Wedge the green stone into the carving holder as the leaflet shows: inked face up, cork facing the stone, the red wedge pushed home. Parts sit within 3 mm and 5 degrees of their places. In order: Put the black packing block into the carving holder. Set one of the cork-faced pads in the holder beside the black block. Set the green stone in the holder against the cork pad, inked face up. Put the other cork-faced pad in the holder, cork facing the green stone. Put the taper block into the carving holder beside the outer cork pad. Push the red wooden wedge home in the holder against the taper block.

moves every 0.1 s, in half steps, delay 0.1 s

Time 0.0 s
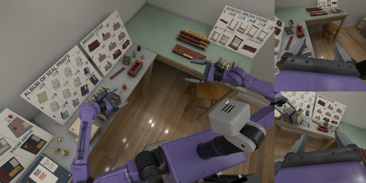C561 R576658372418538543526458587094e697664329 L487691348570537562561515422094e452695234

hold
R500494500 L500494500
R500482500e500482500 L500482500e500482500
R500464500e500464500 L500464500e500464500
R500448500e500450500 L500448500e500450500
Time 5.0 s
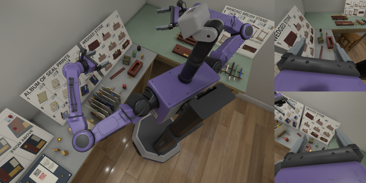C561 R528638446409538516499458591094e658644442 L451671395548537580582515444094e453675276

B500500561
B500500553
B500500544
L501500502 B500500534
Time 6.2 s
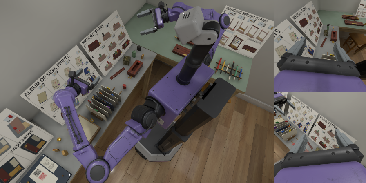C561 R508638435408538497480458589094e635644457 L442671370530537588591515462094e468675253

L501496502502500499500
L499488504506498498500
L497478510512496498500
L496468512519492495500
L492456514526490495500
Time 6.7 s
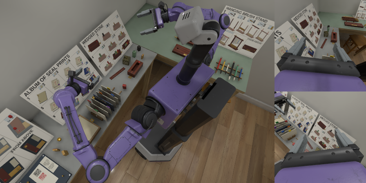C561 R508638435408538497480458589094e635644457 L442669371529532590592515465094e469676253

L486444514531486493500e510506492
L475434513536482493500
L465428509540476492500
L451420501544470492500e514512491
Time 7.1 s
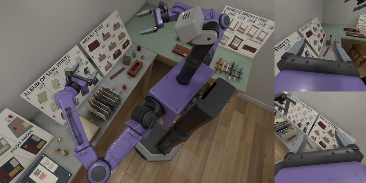C561 R508638435408538497480458589094e635644457 L439658374521512597596517477094e470677252

L435416490547462494500e516512490
L420416478545454496500e516510490
L405420462543448495500e514512493
L393428447540440494500e516514492
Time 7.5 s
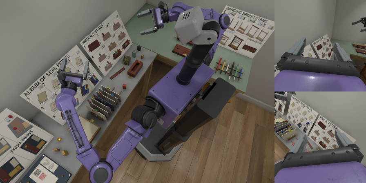C561 R508638435408538497480458589094e635644457 L427643372497484599599516506094e472679251

L383442430537434491500e519514489
L377458415531428486500
L376480400523426481500
L382502386515424476500e520514491
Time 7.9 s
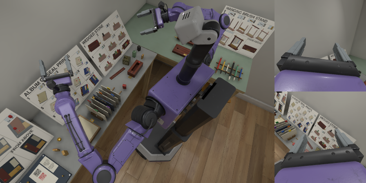C561 R508638435408538497480458589094e635644457 L405633359457465583588504547094e475681249

L391526376508424469500e522512490
L403550369501424461500e519514493
L417572366492428456500e520512491
L435590364487432452500e520508491
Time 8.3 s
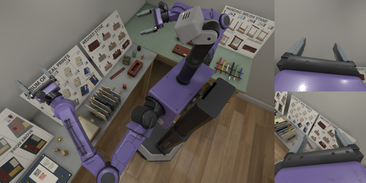C561 R508638435408538497480458589094e635644457 L385638337418475551555487582094e479683247

L456604367481440447500e519508493
L476608370477446442500e517506494
L496610378474452439500e514504493
L513608384473460437500e514500493
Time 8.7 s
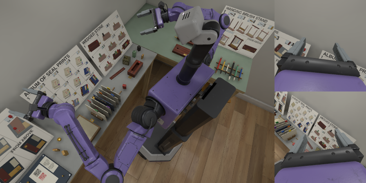C561 R508638435408538497480458589094e635644457 L377657312402510518517487598094e483685246

L528604396475468437500e512500493
L540594406477476438500e514500493
L552586419480482439500e511498494
L557574435483488442500e509498495
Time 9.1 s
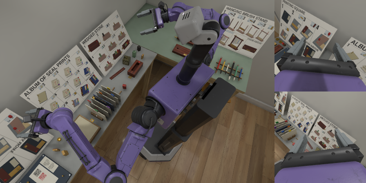C561 R508638435408538497480458589094e635644457 L382675294412548495495501600094e486686244

L559564446486494445500e509496495
L558552455490498450500e509494495
L553542464493500458500e509494495
L547530470495500463500e505498496
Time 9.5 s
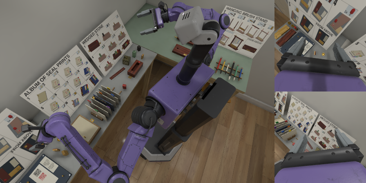C561 R508638435408538497480458589094e635644457 L393687284432573488494511599094e488685243

L539522477498500471500e502498499
L530514483500502477500e500498500
L521510488500502483500e503496497
L512506493e498498501
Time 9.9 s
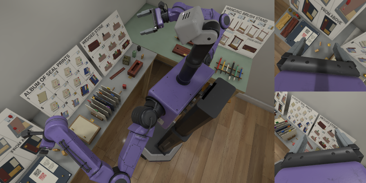C561 R508638435408538497480458589094e635644457 L399691280446583487497513599094e489685243

hold
L502500499499500498500
hold
hold
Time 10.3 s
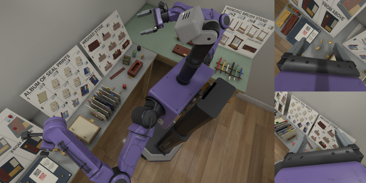C561 R508638435408538497480458589094e635644457 L401691279449585487498514599094e489685243

R501504504499500498460
R503524520497506491460
R507548542492514479464
R510578569490524467500
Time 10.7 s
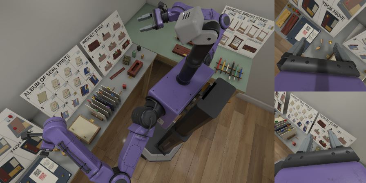C561 R508642438410543499481461590044e636645457 L401691279449585487498514599094e489685243

R515602588489530459500
R519616599490538455500
R521620603492542454500
R521620605494546455500
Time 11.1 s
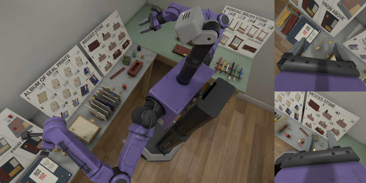C561 R512662456426566513492472596044e634644458 L401691279449585487498514599094e489685243

R521618605497548456500
R522614603500548460500
R522604596502546465500
R518584579505540473500
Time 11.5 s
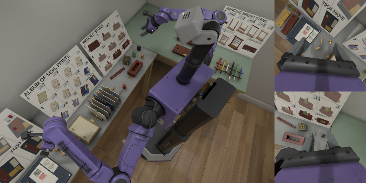C561 R516683474451582530513473595044e626640460 L401691279449585487498514599094e489685243

R515560558506530481500
R507532531
R505514513
R501502504502502499500
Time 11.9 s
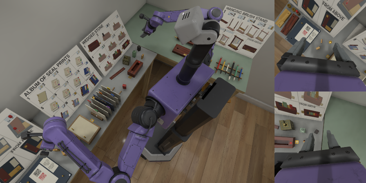C561 R518691482463585537523470592044e622638461 L400691279449585487498514599094e489685243

hold
hold
hold
hold
R502522506492482495500
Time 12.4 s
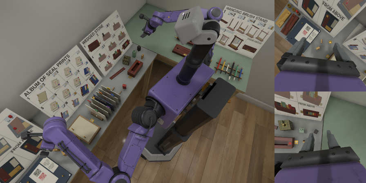C561 R518691482463585538524469592044e622638461 L400691279449585487498514599094e489685243

R503548514481462490500
R507580525472438489500
R509598531467422491500
R512606532463414498500
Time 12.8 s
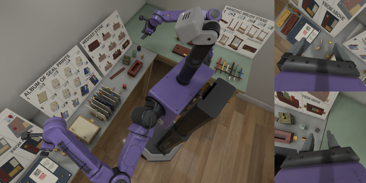C561 R518701485461591517496480598044e622644463 L401691279449585487498514599094e489685243

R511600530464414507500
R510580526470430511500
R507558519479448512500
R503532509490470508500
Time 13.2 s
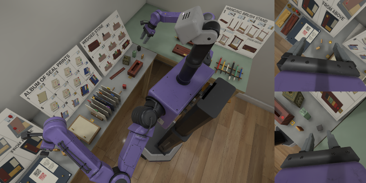C561 R520718490460589477450499586044e615652467 L401691279449585487498514599094e489685243

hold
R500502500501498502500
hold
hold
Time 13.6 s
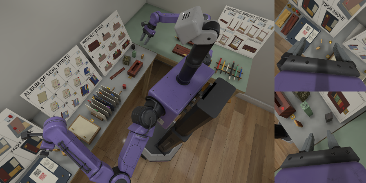C561 R521721491460587471442500581044e614653468 L401691279449585487498514599094e489685243

R471500513500490500500
R442500521500482500500
R426500525500476500500
R431502521500480500500
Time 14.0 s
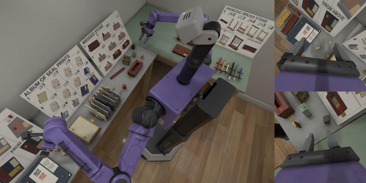C561 R514721493462587468436500577044e602653469 L401691279449585487498514599094e489685243

R456500514500486500500
hold
hold
hold
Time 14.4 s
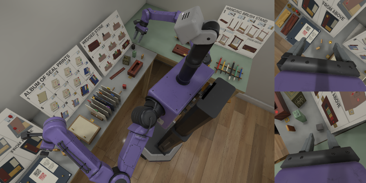C561 R507721496465587465430500572044e594654469 L401691279449585487498514599094e489685243

hold
R486508486
R473516474
R469524469
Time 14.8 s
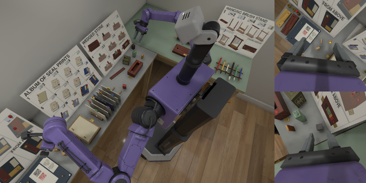C561 R506722495464587465430500572044e593654469 L401691279449585487498514599094e489685243

R473528474
R480532480
R486532484
R492520490
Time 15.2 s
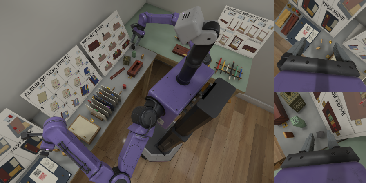C561 R501727490465587465430501572044e590657469 L400691279449585487498514599094e489685243

hold
hold
hold
R501500502500500500460
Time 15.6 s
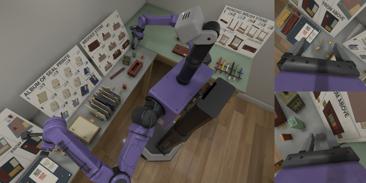C561 R500729489464587465430500572044e590657469 L401691279449585487498514599094e489685243

R501500502500500500460
R500500500500500500470
hold
R500496500
R500474500
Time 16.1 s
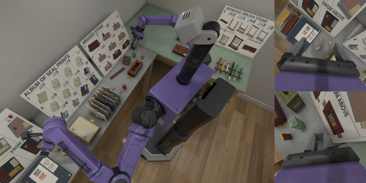C561 R500729489464587465430500572024e590657469 L401691279449585487498514599094e489685243

R499448498
R501416485501498502500
R502400465503494503500
R504406430506488506500
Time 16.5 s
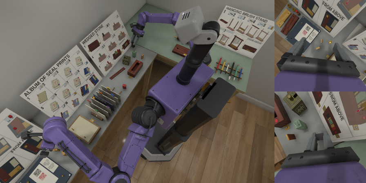C561 R500719488464587465430499571024e593651468 L400691279449585487498514599094e489685243

R505426398506484506500
R508452376505484507500
R508470365505484507500
R509486361505484507500
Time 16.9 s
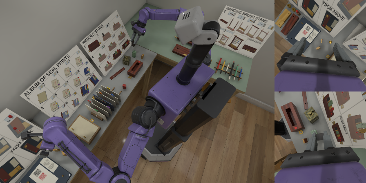C561 R501705466463587466423492564024e602645467 L401691279449585487498514599094e488685243

R508496359505486507500
R509506361503486508500
R509516362503486508500
R508532371503484509500
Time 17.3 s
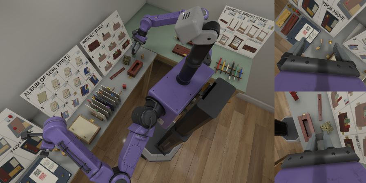C561 R502705443463586466419487557024e605643466 L401691279449585487498514599094e488685243

R507544385503484509500
R505548413503486508500e472498500
R505542443502490506500
R502526471
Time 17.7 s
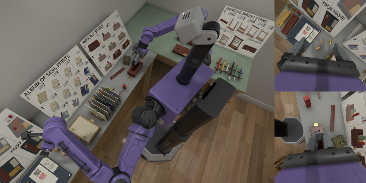C561 R503713424462585465415482549024e601643466 L401691279449585487498514599094e488685243

R502512489
hold
hold
hold
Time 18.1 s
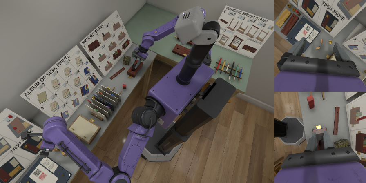C561 R503715422461585465414481548024e600643467 L401691279449585487498514599094e489685243

R499508503
R498514505499500498500
R498518505
R501518502
R504512499499500498500
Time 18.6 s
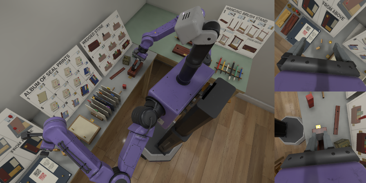C561 R503718422462585464414482548024e599644467 L401691279449585487498514599094e489685243

R506506498
R504504499496500495500
R500508500495500491500
R496516501491500482500
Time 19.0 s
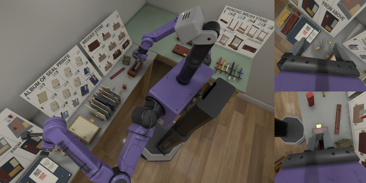C561 R503719422463585463414484548024e598645467 L401691279449585487498514599094e489685243

R492520503488498479500
R492524501489500481500
R493526498493500486500
R497524497
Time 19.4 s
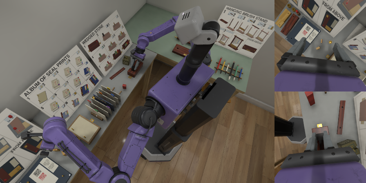C561 R502723422474587457413498549024e592647467 L400691279449585487498514599094e489685243

R497518497
R499512496
hold
R499504496
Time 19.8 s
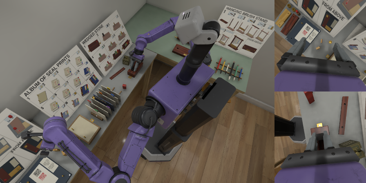C561 R501726422476587457413500549024e590648467 L401691279449585487498514599094e488685243

L499502498
hold
R499504496498500501520 L499500498
hold
hold
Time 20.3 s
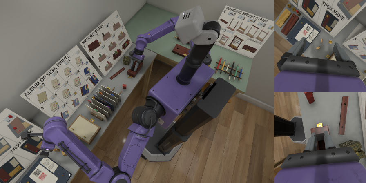C561 R501726422476587456413500549044e590648467 L401691279449585487498514599094e489685243

L499500503
R499502498500500500500
hold
hold
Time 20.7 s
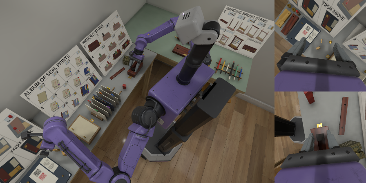C561 R501726422476587456413500549044e590648467 L401691279449585487498514599094e488685243

R504476505504504499500 L499512498490514497460
R512446517508510497500 L499526496481532494460
R528414543517522494500 L500542494470554488461
R545400566526536489500 L500550494463568486500
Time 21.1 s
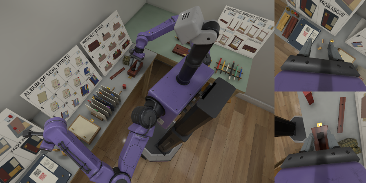C561 R503718425475589462416499554044e595643466 L400695279450585487516524596044e490685242

R561402591534546488500 L500558494458576483500
R573414606538552488500 L500562494458580483500
R581434617540554492500 L499562492458582483500
R588454625539554496500e604484471 L500562494458584483500
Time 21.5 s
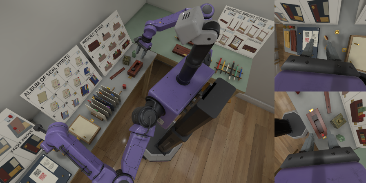C561 R516702443474596491436489576044e612633461 L400707277453587488562542566044e494683241

R592474630537552502500 L500558494458580485500
R593488632536550504500e603546484 L500554494463574486500
R590496631534548507500e596588495 L501544496470560488500
R585498622532544507500e587618498 L499532498479544490500
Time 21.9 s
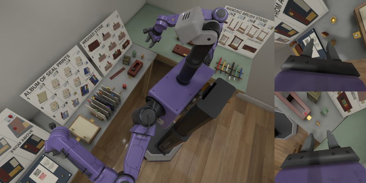C561 R533698467473594521463470588044e632641458 L400717276455589489587546518044e496681239

R570498600526538507500e564612496 L500516500488524496500
R555500574522528507500 L500506500
R532500541514516503500 L499502498500502500500
hold
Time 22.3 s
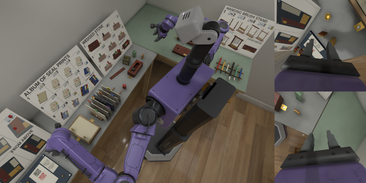C561 R544698482473589538482457588044e642659456 L400719276456589489589545506044e496680239

hold
R501500502
hold
L499500503501500497500
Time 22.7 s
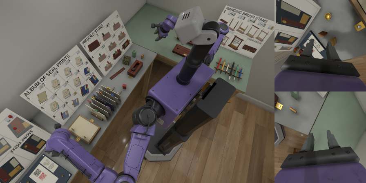C561 R544698482474588539482456588044e642659456 L400719276456589490589545507044e496680239

L494506506505500483500
L486516514509498467500
L478524521513496448500
L474528527516496439500
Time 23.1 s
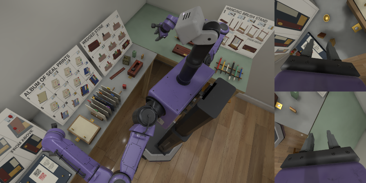C561 R545698482474588539482456588044e642659456 L398722278473596493596528509044e486676242

L479528525515496448500
L485530516510496464500
L494534506504498482500
L499534503
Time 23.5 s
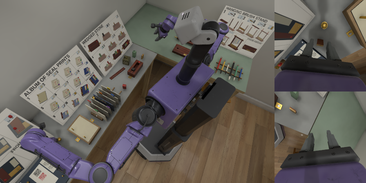C561 R544698482474588539482456588044e642659456 L394728281500600500599500513044e472671250

L500526500
L500512500
hold
hold
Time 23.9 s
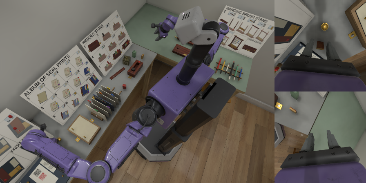C561 R544698482474588539482456588044e642659456 L394731281500600500599500512044e472671250

hold
hold
L500500500500500500460
L500500500500500500460
L500500500500500500460
